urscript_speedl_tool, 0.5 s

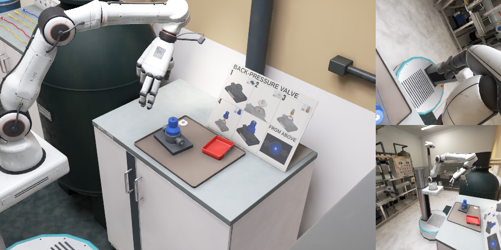R -100 904 1461, -15 96 25, -41 17 -90, 136, tips 21 -16 175, 34 148 177, 9 149 178, -14 57 94, -30 55 85. Camera 2055, 1 59 81, 100 -2 0

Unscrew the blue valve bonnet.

speedl(in_tool([-0.031, -0.083, 0.053, -0.23, 0.26, 0.01]), a=5)
rq_move(0)
set_thumb([0.000, 0.000, 0.000])
set_index([0.000, 0.000, 0.000])
set_middle([0.000, 0.000, 0.000])
set_ring([0.000, 0.000, 0.000])
set_little([0.000, 0.000, 0.000])
